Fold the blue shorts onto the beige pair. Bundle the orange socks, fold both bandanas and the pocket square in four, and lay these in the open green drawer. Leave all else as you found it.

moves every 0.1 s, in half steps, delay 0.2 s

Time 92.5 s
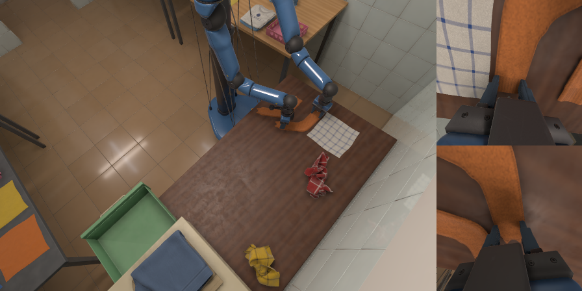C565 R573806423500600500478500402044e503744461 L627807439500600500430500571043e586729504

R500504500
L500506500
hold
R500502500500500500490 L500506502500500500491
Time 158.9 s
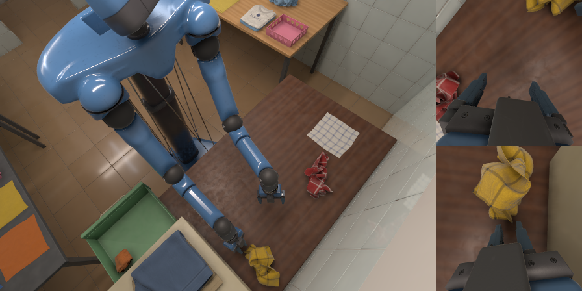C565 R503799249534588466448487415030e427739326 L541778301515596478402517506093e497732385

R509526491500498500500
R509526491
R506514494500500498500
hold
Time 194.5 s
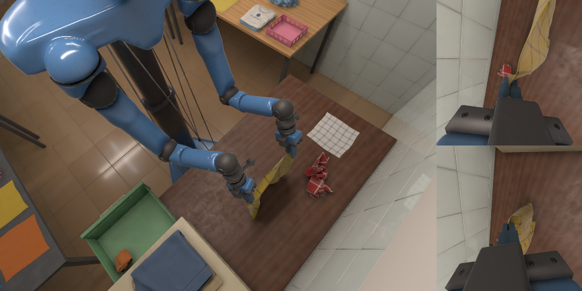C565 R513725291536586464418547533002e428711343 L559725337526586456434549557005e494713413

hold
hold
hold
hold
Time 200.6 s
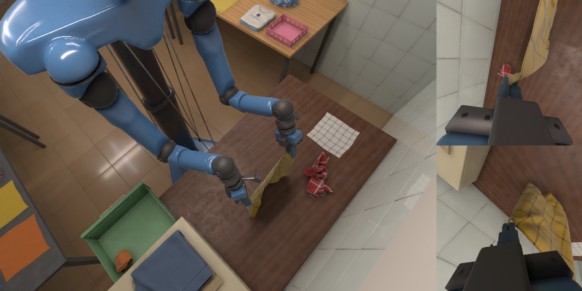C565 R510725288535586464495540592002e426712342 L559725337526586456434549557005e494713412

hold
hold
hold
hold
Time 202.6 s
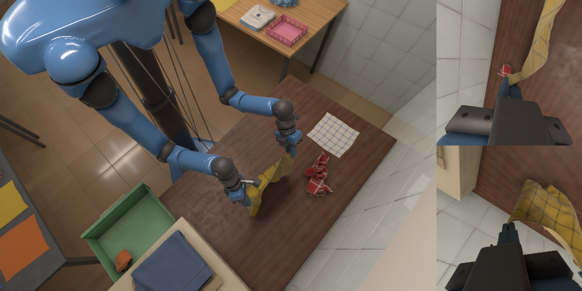C565 R510725288536586464507536593002e426712342 L559725337526586456434549557005e494713413

hold
hold
hold
hold
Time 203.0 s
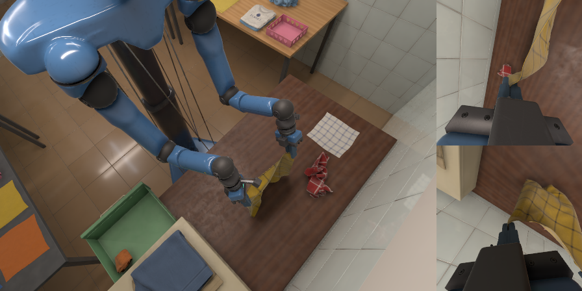C565 R510725288536586464507536593002e426712342 L559725337526586456434549557005e494713413

hold
hold
hold
hold
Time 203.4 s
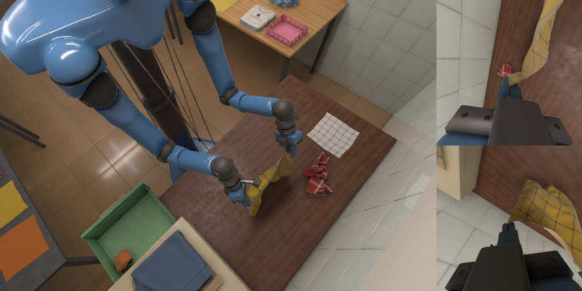C565 R510725288536586464507536593002e426712342 L559725337526586456434549557005e494713412

hold
hold
hold
hold
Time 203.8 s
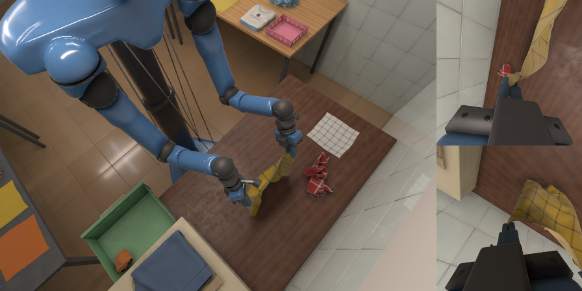C565 R510725288536586464507536593002e426712342 L559725337526586456434549557005e494713413

hold
hold
hold
hold
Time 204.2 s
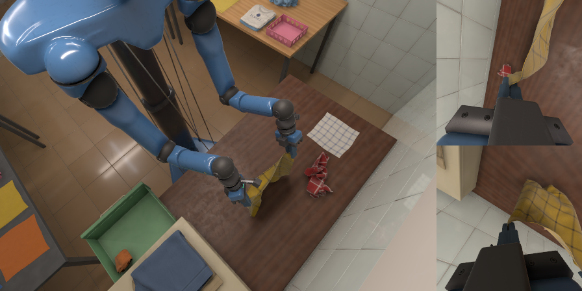C565 R510725288536586464507536593002e426712342 L559725337526586456434549557005e494713413

hold
hold
hold
hold
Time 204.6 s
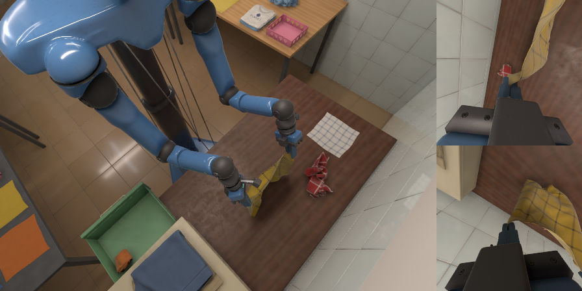C565 R510725288536586464507536593002e426712342 L559725337526586456434549557005e494713413

hold
hold
hold
hold
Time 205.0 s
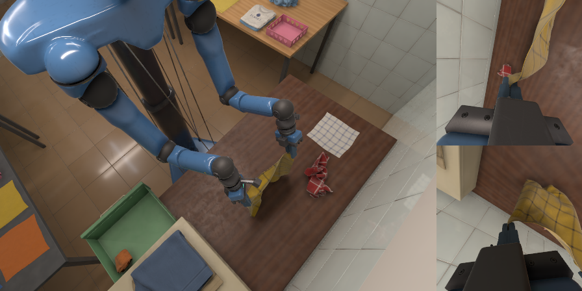C565 R510725288536586464507536593002e426712342 L559725337526586456434549557005e494713413

hold
hold
hold
hold
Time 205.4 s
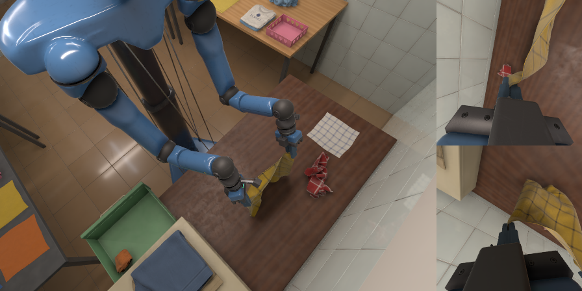C565 R510725288536586464507536593002e426712342 L559725337526586456434549557005e494713413

hold
hold
hold
hold
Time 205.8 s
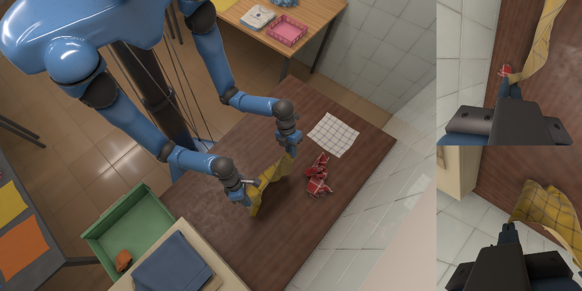C565 R510725288536586464507536593002e426712342 L559725337526586456434549557005e494713412

hold
hold
hold
hold
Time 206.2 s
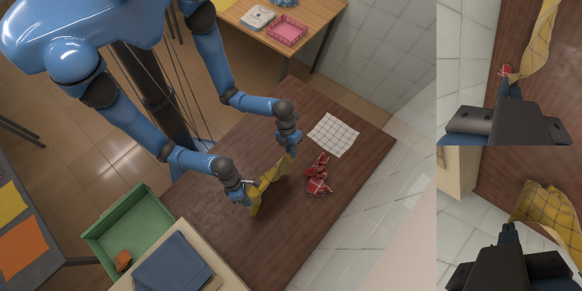C565 R510725288536586464507536593002e426712342 L559725337526586456434549557005e494713413

hold
hold
hold
hold
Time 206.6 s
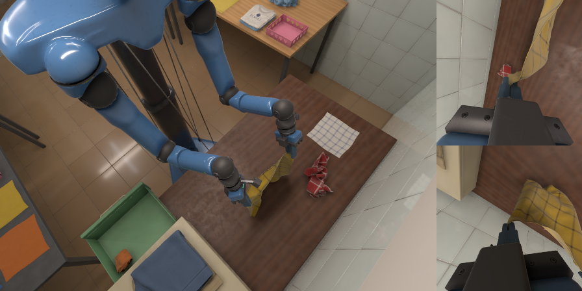C565 R510725288536586464507536593002e426712342 L559725337526586456434549557005e494713413

hold
hold
hold
hold
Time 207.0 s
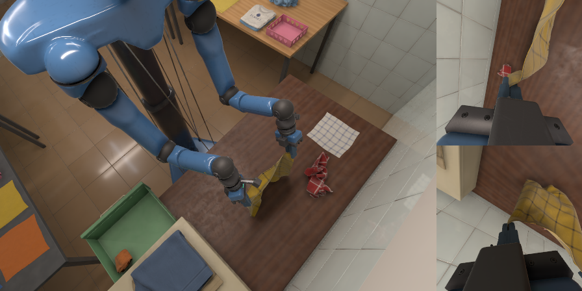C565 R510725288536586464507536593002e426712342 L559725337526586456434549557005e494713413

hold
hold
hold
hold
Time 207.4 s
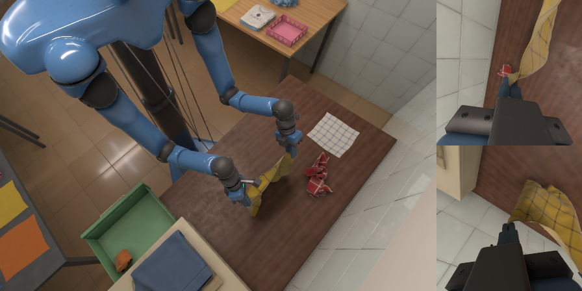C565 R510725288536586464507536593002e426712342 L559725337526586456434549557005e494713412

hold
hold
hold
hold
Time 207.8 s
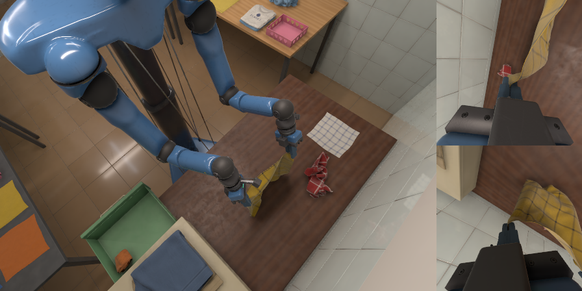C565 R510725288536586464507536593002e426712342 L559725337526586456434549557005e494713413

hold
hold
hold
hold
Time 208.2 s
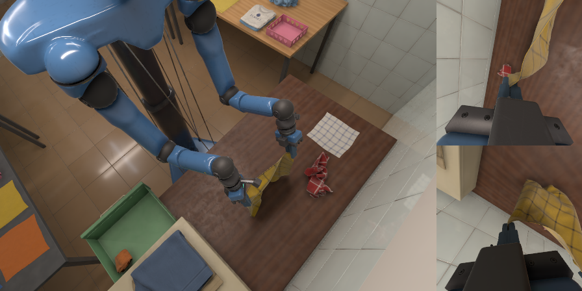C565 R510725288536586464507536593002e426712342 L559725337526586456434549557005e494713413

hold
hold
hold
hold
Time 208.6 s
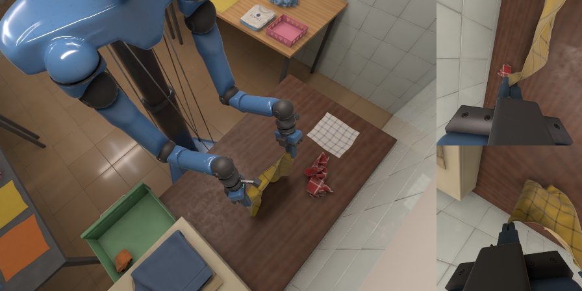C565 R510725288536586464507536593002e426712342 L559725337526586456434549557005e494713413

hold
R507498489 L507500489
R516498475 L516500475500500498500
R525500460498502498500 L525500460
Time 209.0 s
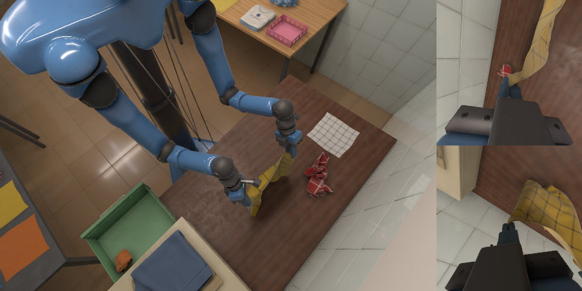C565 R510725288536586464507536593002e427711342 L559725337526586456434549557005e495713412

R533500450 L533500450498500498500
R536500445498500498500 L536500445
R534500443 L536500447498500498500
R528500446496498496500 L533500450496500496500
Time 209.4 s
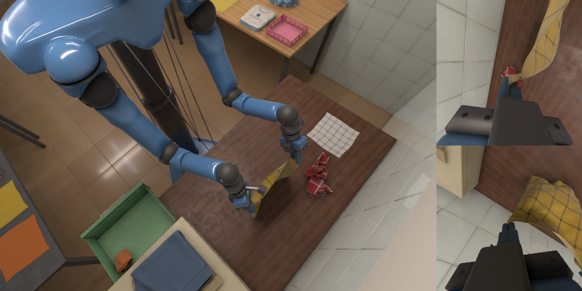C565 R516725279536586463508537593002e433708336 L565725328527585455435551556005e500709405

R523502456492498495500 L523502456494500494500
R501518486490494497500 L501518486493500492500
R479534517490492499500 L479536517493500492500
R468542534492492499500 L468544532
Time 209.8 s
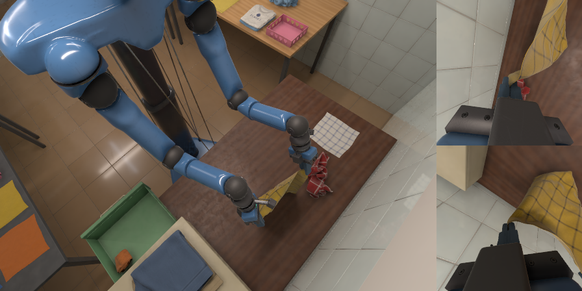C565 R522726268539583460507540591002e435706333 L572726317529583453436554555005e503707401

R466542536492492499500 L466544536496500496500
R468546532492492501500 L468544534
R470548530494492502500 L470546532498500498500
R470548530496492502500 L472548530
